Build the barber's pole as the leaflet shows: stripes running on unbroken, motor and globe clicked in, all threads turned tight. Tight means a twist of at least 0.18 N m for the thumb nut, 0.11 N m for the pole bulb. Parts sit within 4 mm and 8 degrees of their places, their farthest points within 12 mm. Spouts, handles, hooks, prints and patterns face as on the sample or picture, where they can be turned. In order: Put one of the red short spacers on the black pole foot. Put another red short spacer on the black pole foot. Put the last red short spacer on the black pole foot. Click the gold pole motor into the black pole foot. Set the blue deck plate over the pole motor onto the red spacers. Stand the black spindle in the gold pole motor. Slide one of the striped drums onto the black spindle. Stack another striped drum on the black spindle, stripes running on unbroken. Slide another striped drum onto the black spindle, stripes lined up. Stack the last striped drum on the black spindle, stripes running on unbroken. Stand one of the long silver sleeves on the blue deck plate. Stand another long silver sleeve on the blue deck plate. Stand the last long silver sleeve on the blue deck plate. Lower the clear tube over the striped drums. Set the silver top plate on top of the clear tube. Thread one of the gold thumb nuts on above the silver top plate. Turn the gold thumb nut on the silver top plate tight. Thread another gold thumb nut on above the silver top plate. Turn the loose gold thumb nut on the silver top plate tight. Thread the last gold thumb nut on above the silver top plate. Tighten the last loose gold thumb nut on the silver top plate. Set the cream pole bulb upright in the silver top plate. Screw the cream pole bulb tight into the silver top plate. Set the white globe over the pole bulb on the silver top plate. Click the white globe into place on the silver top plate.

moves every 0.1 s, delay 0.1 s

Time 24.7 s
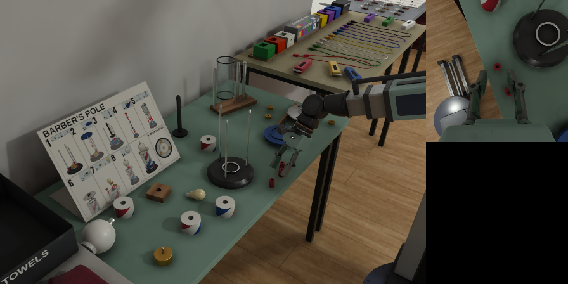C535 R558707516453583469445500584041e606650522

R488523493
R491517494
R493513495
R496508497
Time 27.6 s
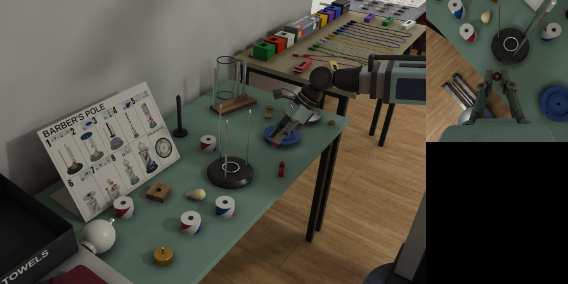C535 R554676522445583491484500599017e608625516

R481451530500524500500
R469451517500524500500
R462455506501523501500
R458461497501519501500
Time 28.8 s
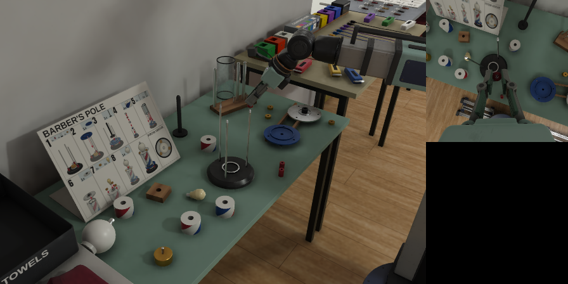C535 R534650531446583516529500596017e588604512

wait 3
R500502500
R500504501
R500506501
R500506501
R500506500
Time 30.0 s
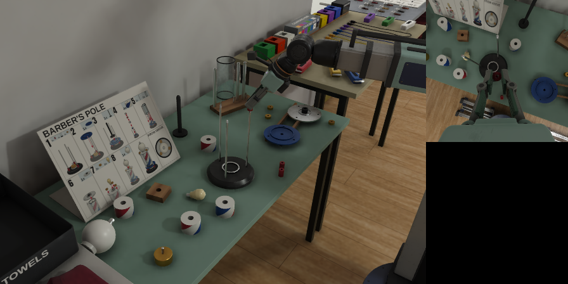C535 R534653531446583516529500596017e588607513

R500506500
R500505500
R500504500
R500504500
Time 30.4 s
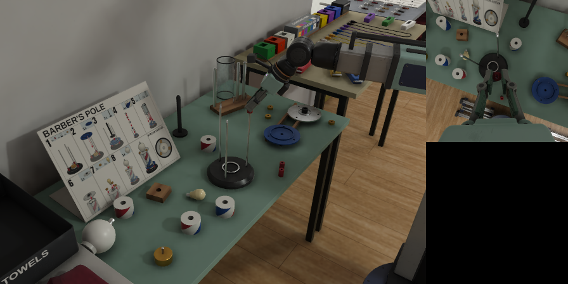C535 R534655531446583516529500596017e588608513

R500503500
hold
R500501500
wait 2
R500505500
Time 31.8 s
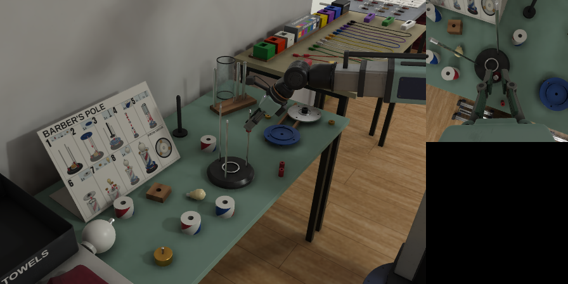C535 R534675531446583516529500596017e588625513

R501555500
R501555500
R501553500
R500546500
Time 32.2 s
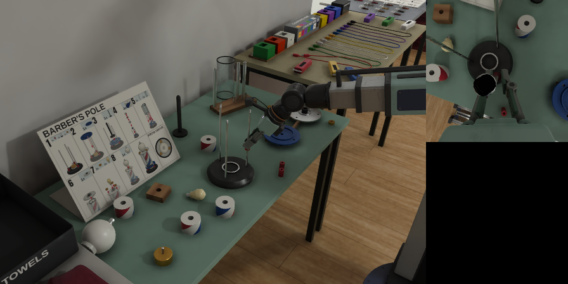C535 R534693531446583516529500596017e587640513

R500538500
R500527500
R500518499
R500510500
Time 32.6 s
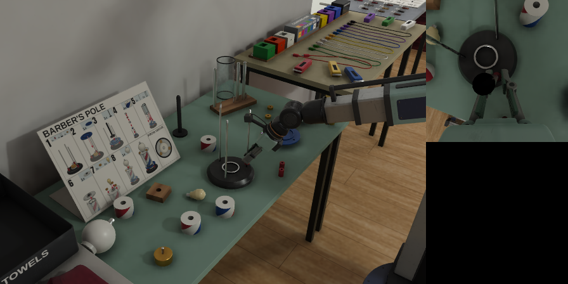C535 R534707531446583516529500596017e587651513

hold
hold
hold
R500500500500500500523
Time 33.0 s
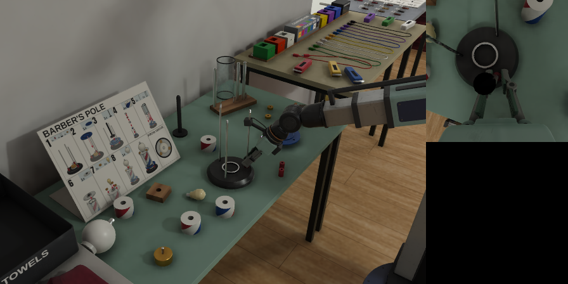C535 R534709531446583516529500596017e587654513

hold
hold
hold
hold
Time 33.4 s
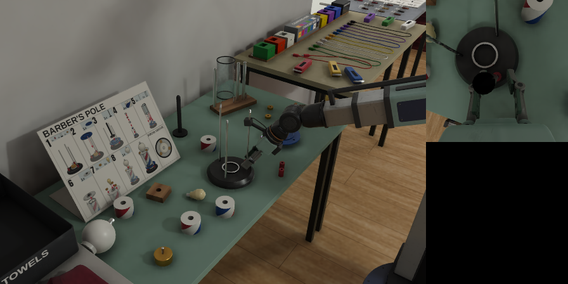C535 R534709531446583516529500596040e587654513

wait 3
R501499500
R503496499
R507490498
R514479496
R521470494500501500500
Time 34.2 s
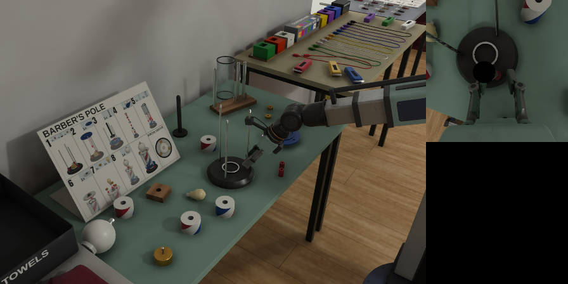C535 R535707531446583516529500596040e588653513

R525468491501506500500
R525473490501512500500
R520483490500519500500
R515490492500523500500
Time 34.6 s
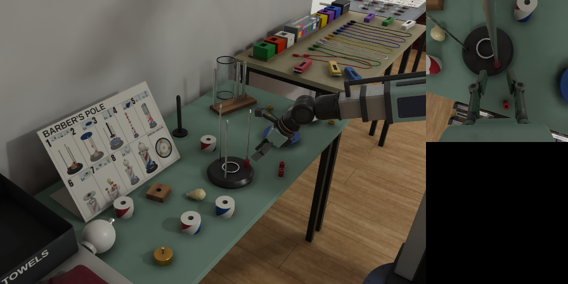C535 R543698528448583521536500593040e594644509

R512495493500525500500
R511498494500526500500
R511499494500526500500
R511500494500527500500
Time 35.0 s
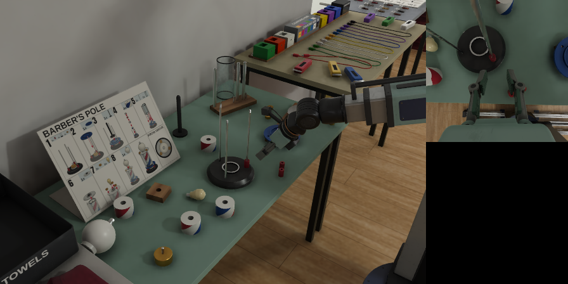C535 R547696525455583534560500580040e596642500

R511500493500527500500
R510501493500527500500
R510501493500526500500
R510502493500526500500
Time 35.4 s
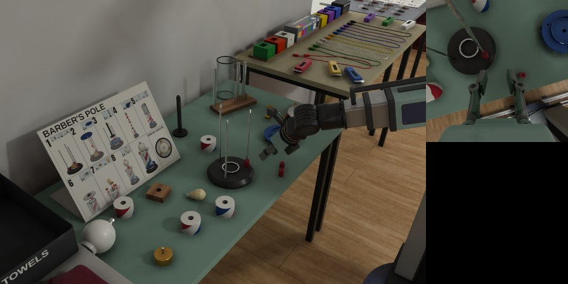C535 R551696523467583546581500558040e593642493

R511502492500526500500
R511503492500526500500
R511503493500526500500
R511503493500526500500
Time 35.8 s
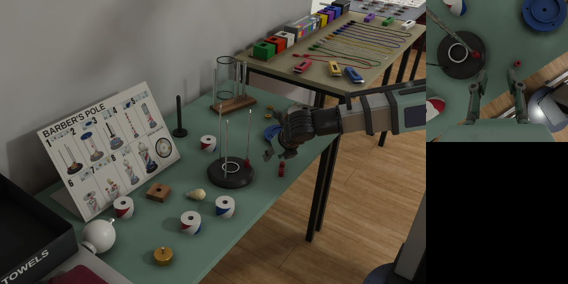C535 R554697520482583553595500533040e589643487

R511503493500527500500
R511504493500526500500
R512506493500524500500
R512508494500521500500
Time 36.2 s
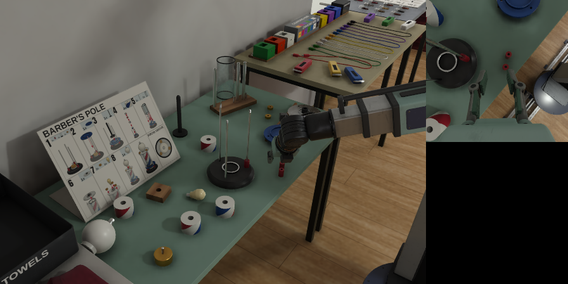C535 R558698518498583556600500504040e583644484

R512511497500514500500
R510513500
R506511502
hold
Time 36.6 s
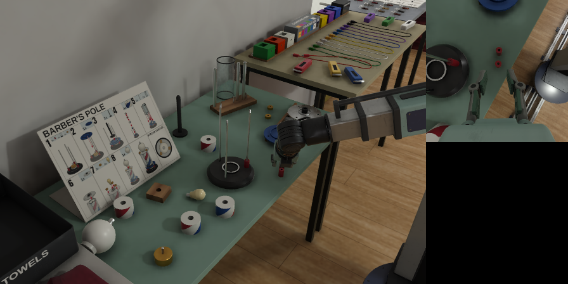C535 R561702517507583556599500488040e581647483

hold
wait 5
R501504502
R501509505
R502518511
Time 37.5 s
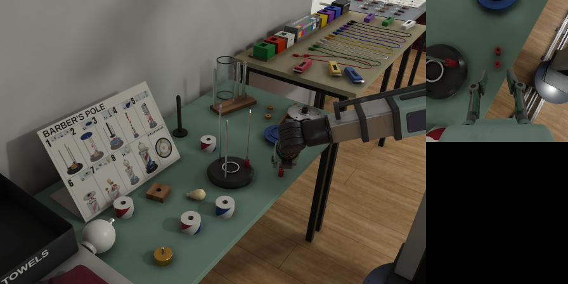C535 R562703517507583556599500488040e582648483

R502524515
R502526517
R501524515
R501518512
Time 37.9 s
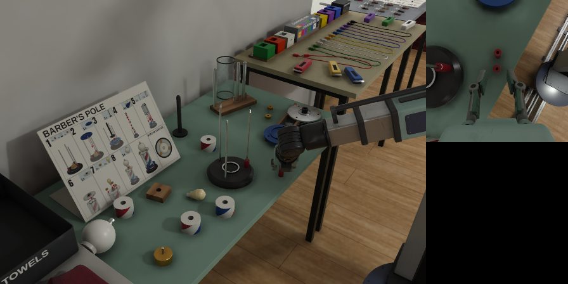C535 R562709522507583556599500488040e582654487

R501514509
hold
R500504503
hold
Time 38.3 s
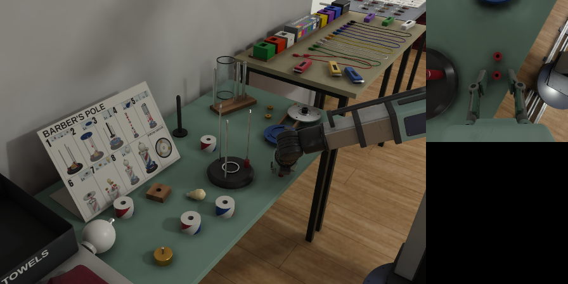C535 R563715525507583556599500488040e582658490

hold
hold
R500500500499501500469
hold
hold
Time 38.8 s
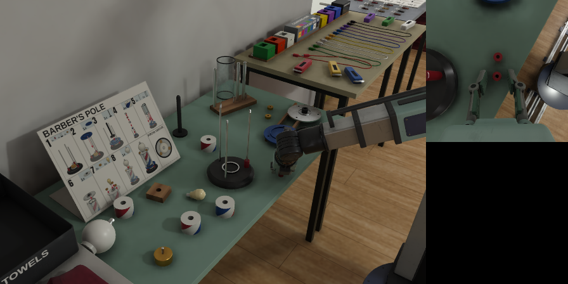C535 R563715525507583556599500488040e582658490

R500500500500500500500
hold
hold
hold
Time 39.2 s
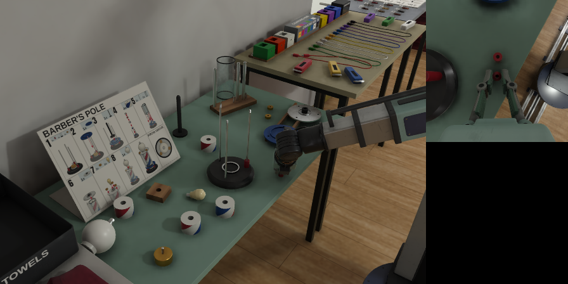C535 R563715525507583555599500488017e582658490

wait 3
R500499500
R500494500
R500487499
R499474498500498500500
R497462496500494500500
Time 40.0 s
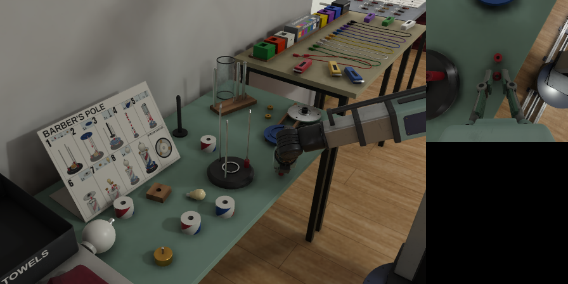C535 R563713525507583555599500488017e582657490

R494452493500488500500
R490446489500482500500
R485445484501478500500
R481447479501476500500
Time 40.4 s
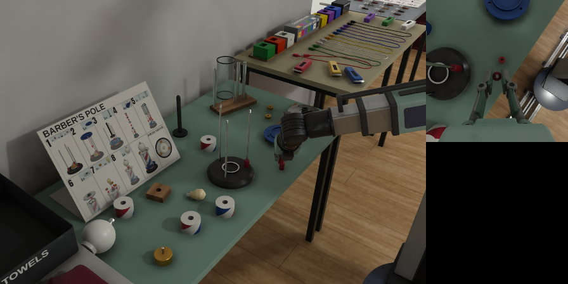C535 R560697523499583555600500501017e584645488

R477451474501476500500
R473454471500475500500
R469457470500475500500
R465458472500475501500
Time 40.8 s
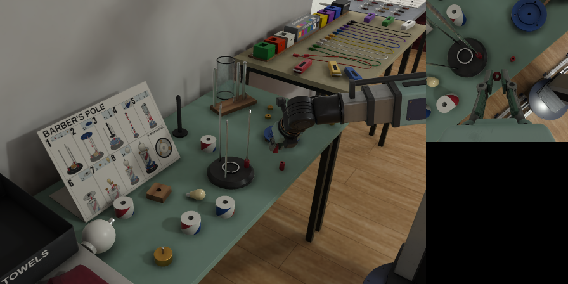C535 R553681515485583554596500528017e586631483

R462459477500476501500
R460458483500476501500
R457458492500476500500
R456458500500475500500
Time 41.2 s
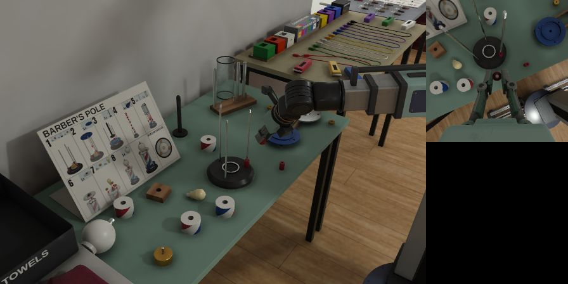C535 R540668508470583547585500553017e583620479

R455460508501475500500
R455461514501476501500
R457466516500481501500
R459472517500486501500
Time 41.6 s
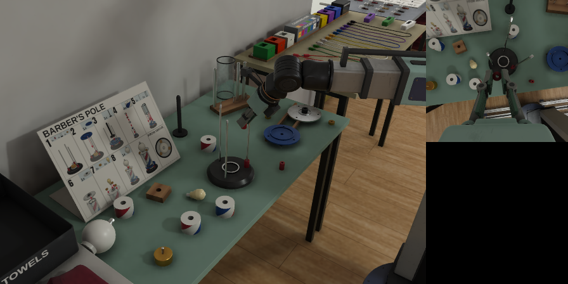C535 R526655510459583538567500574017e575609484

R468484514
R478495510
R489502505
hold
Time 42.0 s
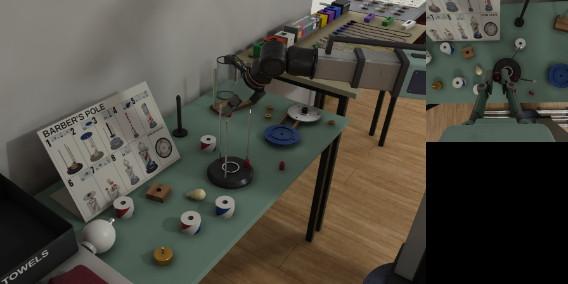C535 R516649515455583534560500580016e567604491

hold
R500500500
hold
hold
R500500500500499500500
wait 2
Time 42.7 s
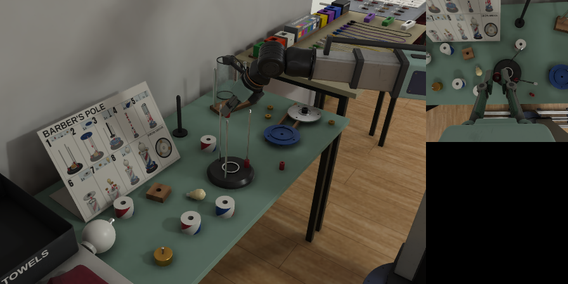C535 R515650515455583534560500580016e566604492

hold
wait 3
R501502500
R501504499
R501505499
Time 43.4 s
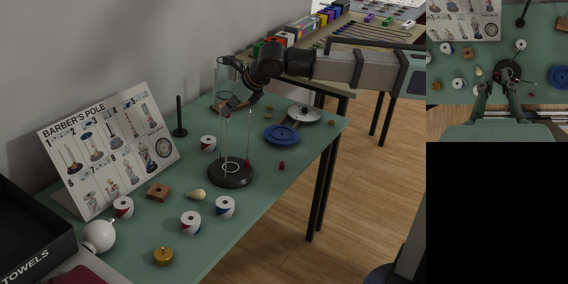C535 R515650515455583533560500580016e566604492

R500506499
R500506500
R500506500
R500507500
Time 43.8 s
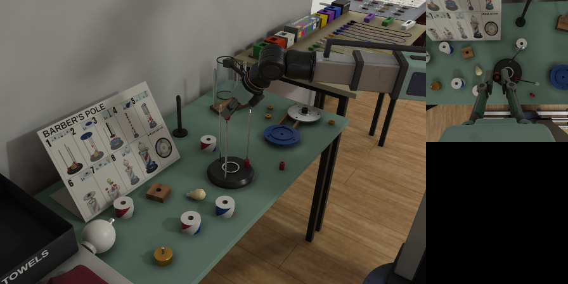C535 R516652515455583534560500580016e566606492

R500507500
R500507500
R500506500
R500505500
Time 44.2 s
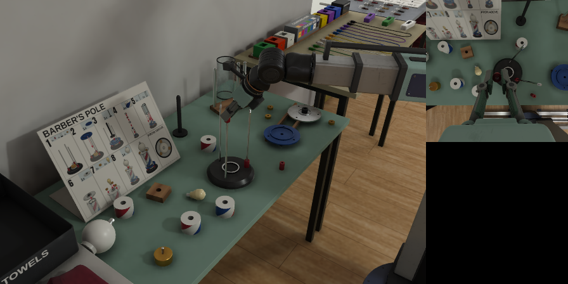C535 R516654515455583534560500580016e566608492

R500504500
R500504500
R500503500
hold
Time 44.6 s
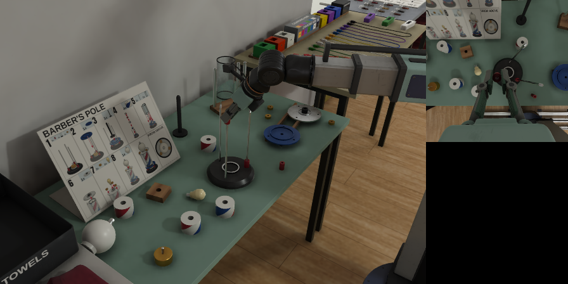C535 R516656515455583534560500580016e566609492

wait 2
R500505500
R500512500
R500525500
R501537500
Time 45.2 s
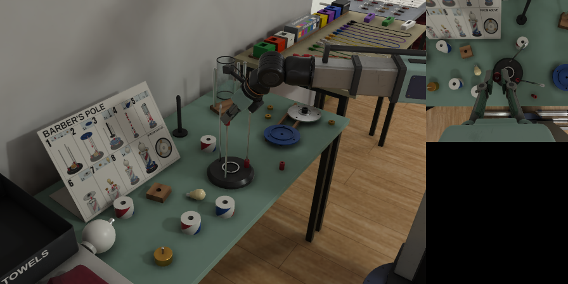C535 R516657515454582534560500580016e566610492

R500554500499501498500
R501555500
R501554500
R500556500
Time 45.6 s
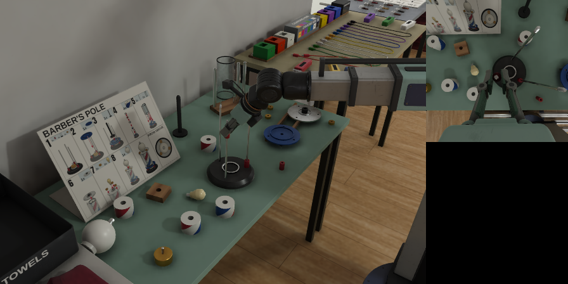C535 R515670515455583534560500580016e566621492

R500556500500500499500
R500555500
R500555499
R500554500
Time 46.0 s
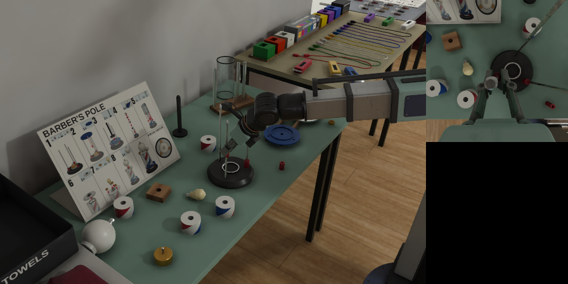C535 R515688515456583534560500580016e565636492

R501547500
R501538500499500499500
R500527500
R500518500
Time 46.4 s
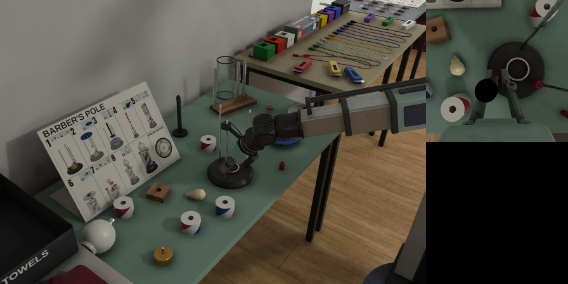C535 R515705515456583534560500580016e564650492

R500510500
hold
hold
hold
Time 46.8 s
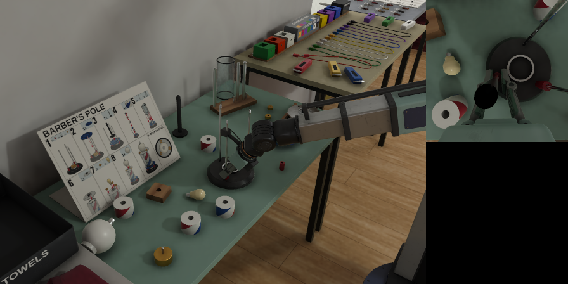C535 R515709515456584533560500580016e564654492

R500500500500500500512
hold
hold
hold
hold
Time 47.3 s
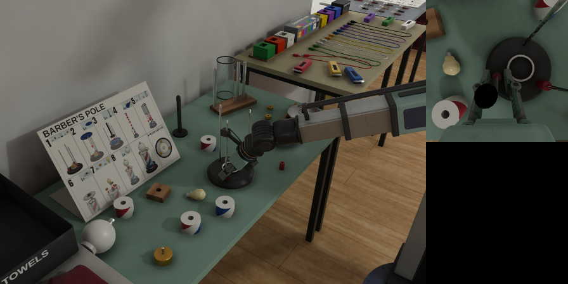C535 R515709515456584533560500580028e564654492

hold
R501499500
R502496498
R505491496
R510482493
R516473490
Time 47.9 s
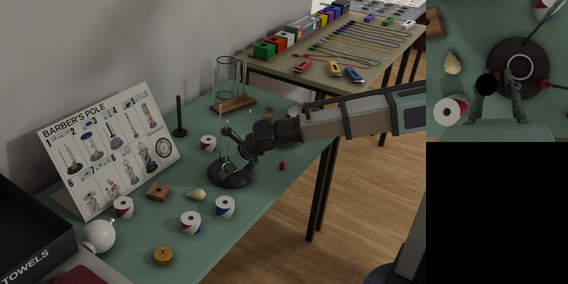C535 R516708514456584533560500580028e564653492

R526465491500498500500
R535463495500496500500
R540471504500490500500
R540482512500484500500
